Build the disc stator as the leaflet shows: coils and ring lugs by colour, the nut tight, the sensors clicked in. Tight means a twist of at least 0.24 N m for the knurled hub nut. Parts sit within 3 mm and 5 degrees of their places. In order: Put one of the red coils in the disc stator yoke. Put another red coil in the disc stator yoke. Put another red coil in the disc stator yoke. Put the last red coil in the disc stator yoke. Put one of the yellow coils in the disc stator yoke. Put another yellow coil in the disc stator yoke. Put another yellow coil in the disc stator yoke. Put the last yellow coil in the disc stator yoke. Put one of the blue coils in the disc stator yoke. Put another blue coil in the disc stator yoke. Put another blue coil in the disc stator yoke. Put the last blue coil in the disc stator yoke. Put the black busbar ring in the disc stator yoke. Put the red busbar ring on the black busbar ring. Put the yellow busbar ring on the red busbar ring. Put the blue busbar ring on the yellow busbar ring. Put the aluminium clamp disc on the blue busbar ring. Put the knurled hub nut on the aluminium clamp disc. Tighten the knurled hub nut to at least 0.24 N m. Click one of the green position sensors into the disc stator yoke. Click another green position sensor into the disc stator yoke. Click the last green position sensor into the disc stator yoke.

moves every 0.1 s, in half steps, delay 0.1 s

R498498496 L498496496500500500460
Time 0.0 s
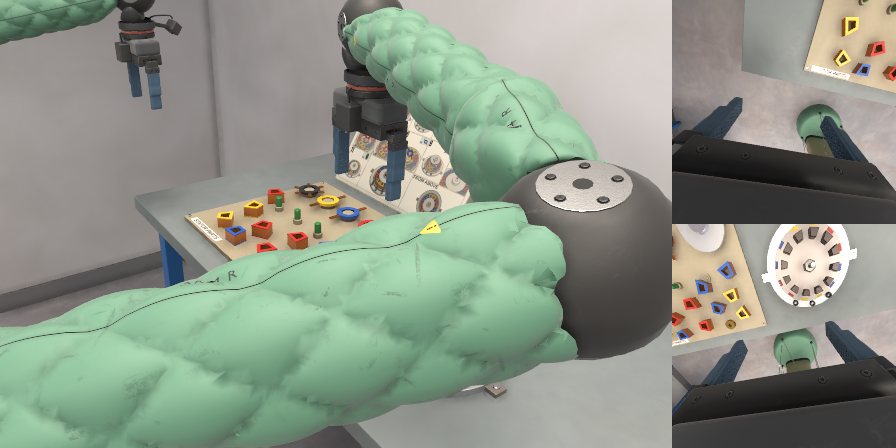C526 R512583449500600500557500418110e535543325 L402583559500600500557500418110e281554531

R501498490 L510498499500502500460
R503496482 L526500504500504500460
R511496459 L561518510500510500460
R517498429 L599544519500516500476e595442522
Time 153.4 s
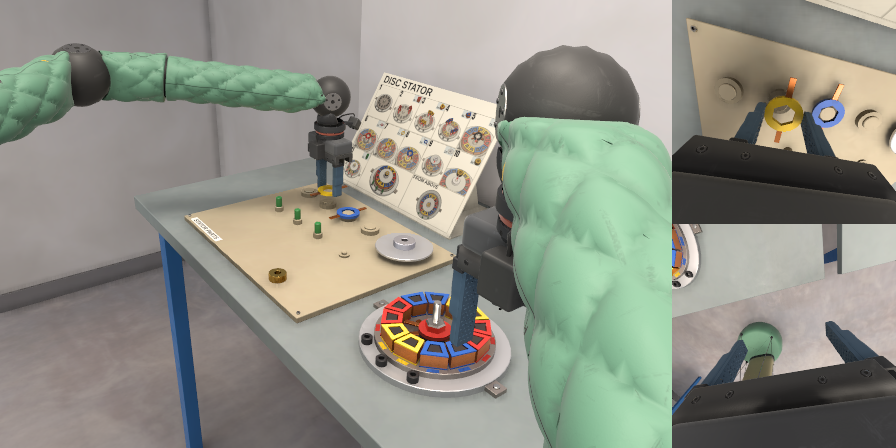C526 R537583345500600500557500418110e511564226 L499630564500600500558500418051e374561538

L535450392e539480485
L540480372e551486481
L542492373e553492479
L540498372e555502480
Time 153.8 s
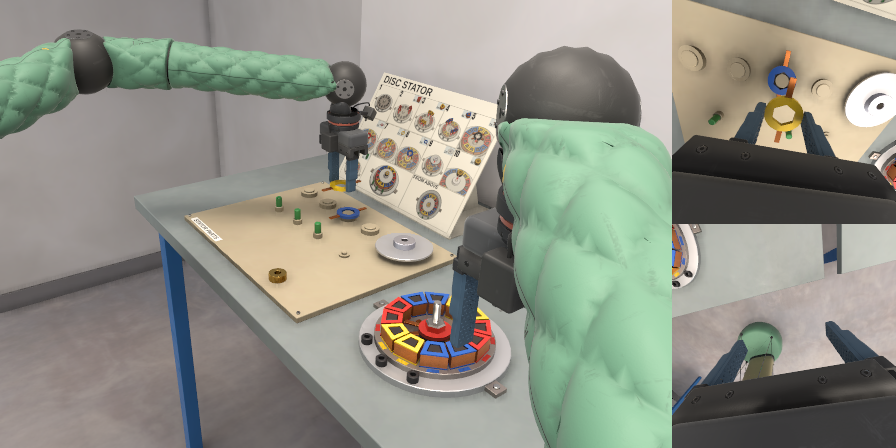C526 R538583345500600500557500418110e511564226 L507623539500600501558501418051e381556535

L541496370e562500476
L541498368e566502472
L540496372e570502469
L543496371e572500465
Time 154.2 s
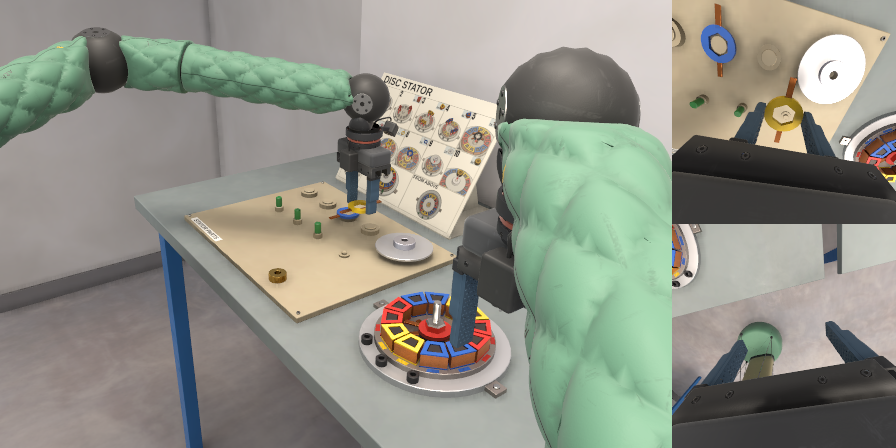C526 R538582345500600500557500418110e511564227 L517623512500600501558501418051e391555530

L543498371e579498459
L540498372e577500457
L540496372e579504453
L541496370e584504447
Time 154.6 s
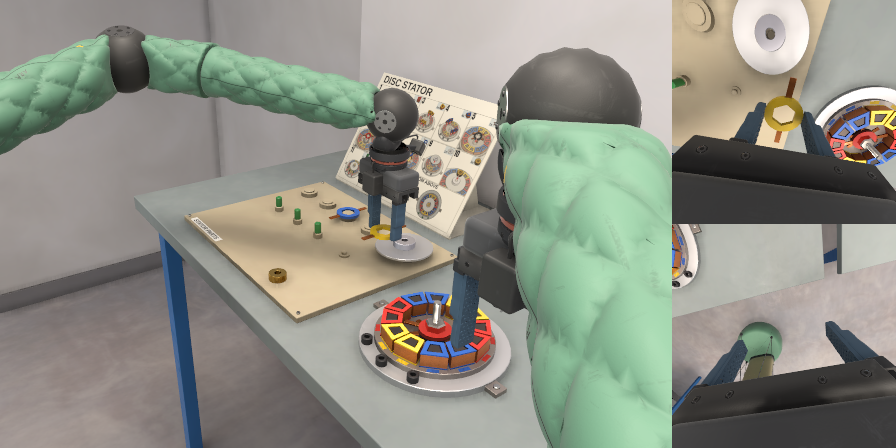C526 R538583345500600500557500418110e511564227 L526623485500600501558501418051e405553522

L543496367e584500441
L543496371e584504437
L540496372e585506433
L538498378e581506431
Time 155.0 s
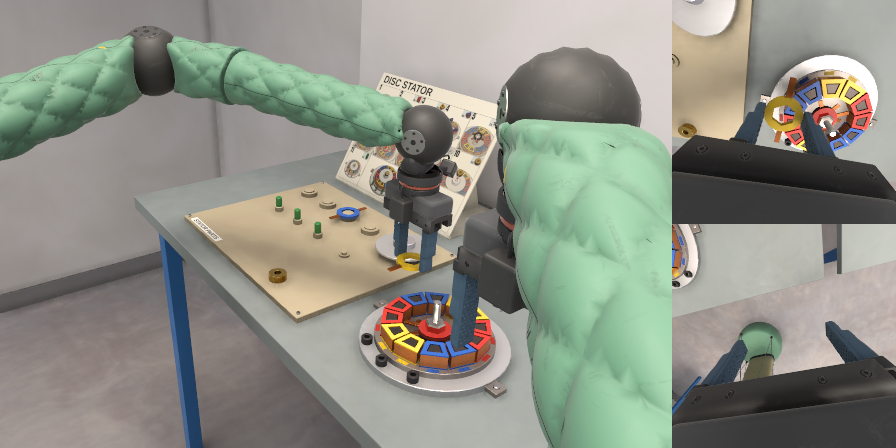C526 R538583345500600500557500418110e511564227 L536623457500600500558501418051e421551510

L533496394e572508435
L521502429e551514453
L508510464
L500534494
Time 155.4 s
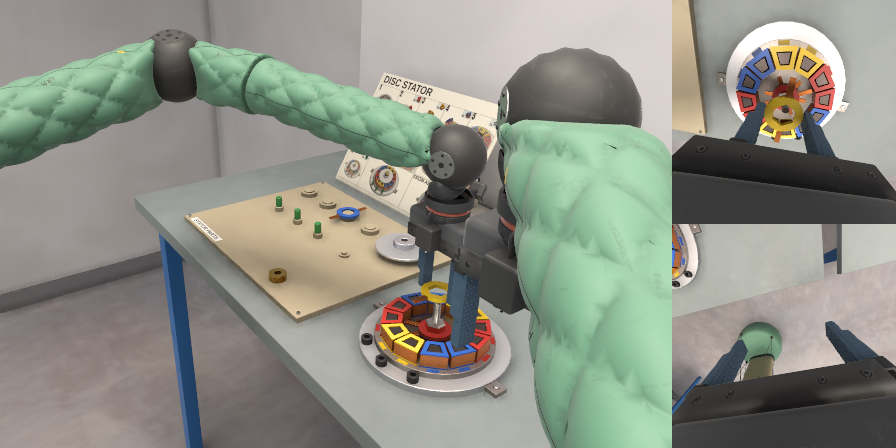C526 R538583345500600500557500418110e512563227 L541624441500600501558501418051e430551502

L498554500
L498550502
L498532500
L498512500
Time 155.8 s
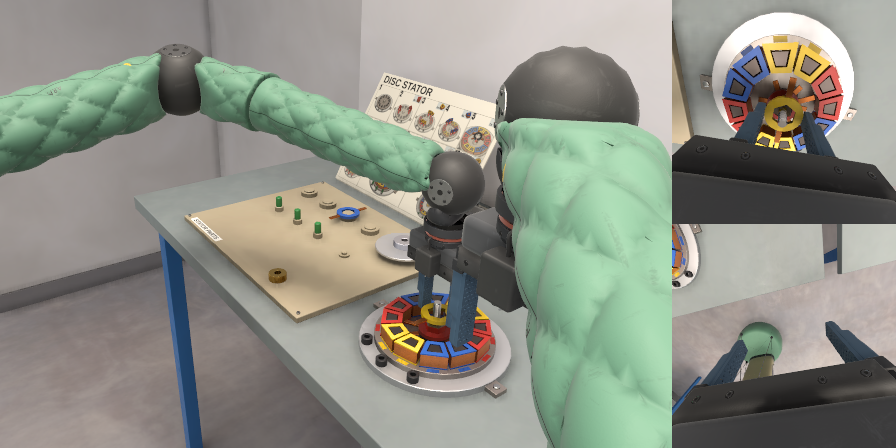C526 R538583345500600500557500418110e512564227 L542634441500600500558500418051e432557502

hold
L496496500
hold
hold
hold
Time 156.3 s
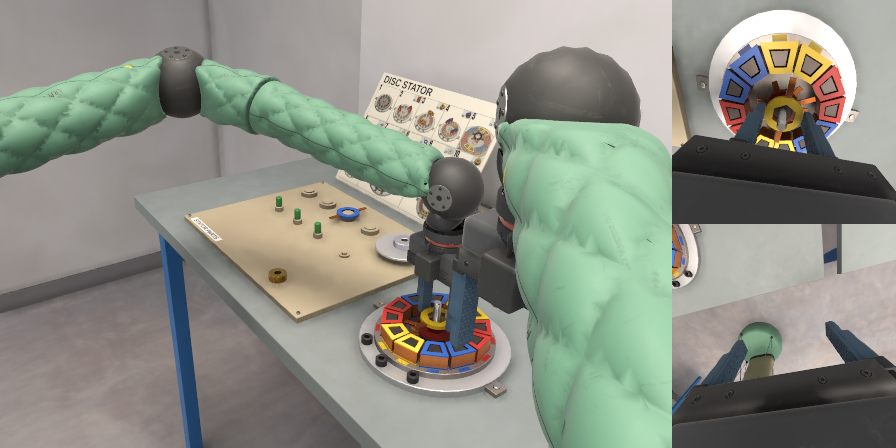C526 R538582345500600500557500418110e512564227 L541635441500600500558500418051e432558502

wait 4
L496498502
L496502502e511508491
L496506502e511508491
L498506500
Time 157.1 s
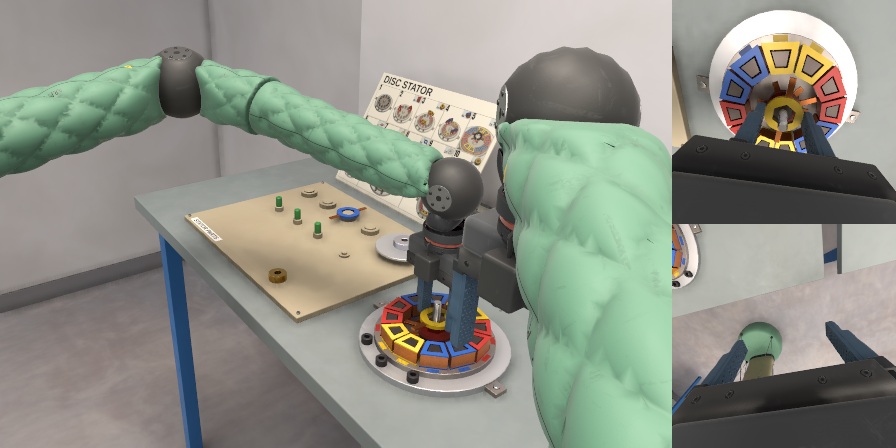C526 R538582345500600500557500418110e512563227 L541636441500600500558500418051e432557502

L498506500
L496506500
L496510500
L498514500
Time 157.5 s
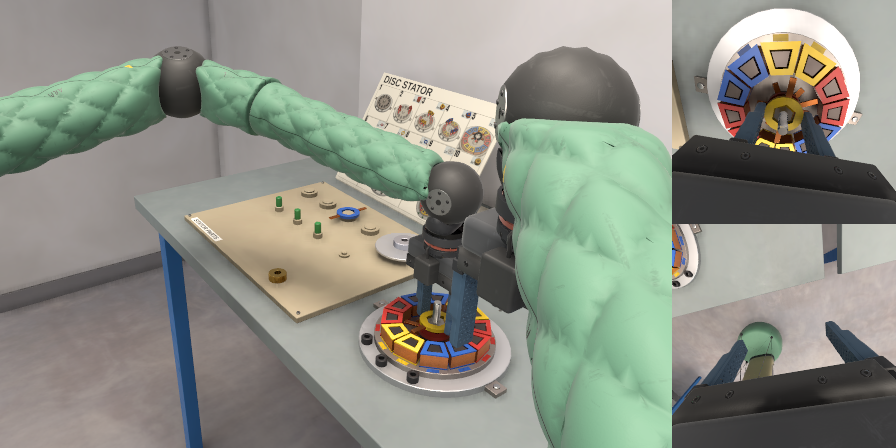C526 R538582345500600500557500418110e512563227 L541637441500600500558501418051e432558502

L498510500
L498502500
L498502500
hold
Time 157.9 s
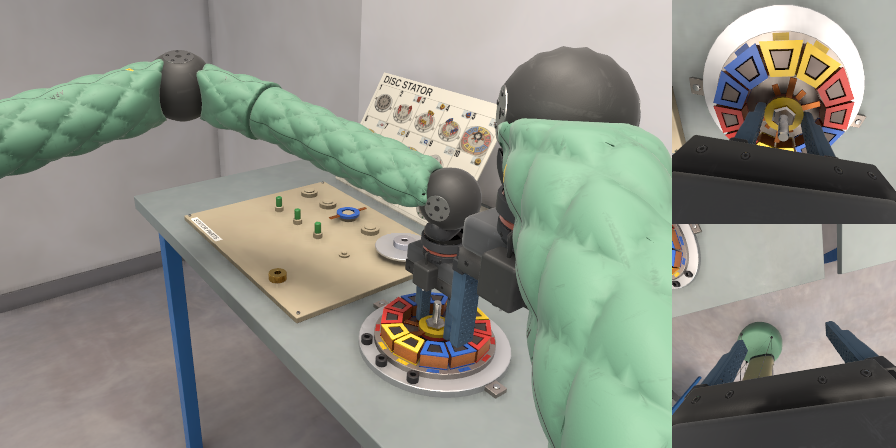C526 R538582345500600500557500418110e512563227 L541639441500600500558500418051e432559502

hold
L498498500
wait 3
L498498500500500500510
hold
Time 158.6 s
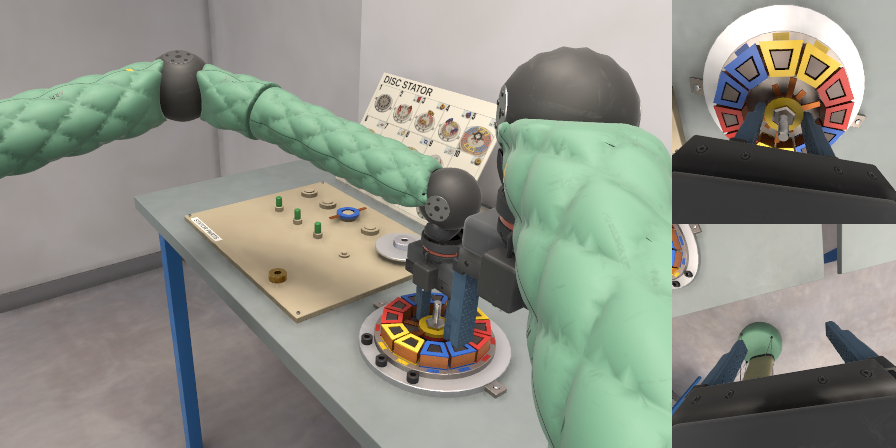C526 R538582345500600500557500418110e512563227 L541639441500600500558500418051e432559502

hold
hold
L496494502
L496484502
